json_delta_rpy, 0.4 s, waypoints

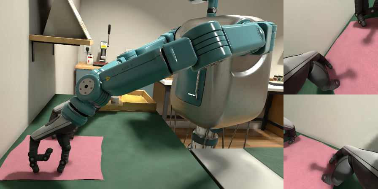R 642 54 815, 7 40 -91, 97 -25 -3, 25, tips 15 19 124, 15 75 125, 6 43 74. L 682 242 816, 3 17 -99, -97 25 2, 26, tips 15 -18 124, 15 -75 125, 6 -43 74. Base. Camera 670 761 1131, -38 -90 -22, -92 37 9

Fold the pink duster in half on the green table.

{"right": {"position": {"x": 0.0, "y": 0.1, "z": 0.0}, "rotation": {"roll": -0.3, "pitch": 0.0, "yaw": 0.2}, "thumb": {"thumb_x": 0.0, "thumb_y": -0.1, "thumb_z": -0.1}, "index": {"index_x": 0.0, "index_y": -0.4, "index_z": 0.0}, "middle": {"middle_x": 0.0, "middle_y": 0.5, "middle_z": 0.6}}, "left": {"position": {"x": -0.1, "y": 1.1, "z": -3.0}, "thumb": {"thumb_x": -0.3, "thumb_y": 0.5, "thumb_z": 0.0}, "index": {"index_x": -1.0, "index_y": 0.0, "index_z": 0.0}, "middle": {"middle_x": 0.2, "middle_y": -0.2, "middle_z": 0.2}}, "base": {"forward": -0.4, "left": -0.3, "turn_left": 0.0}}
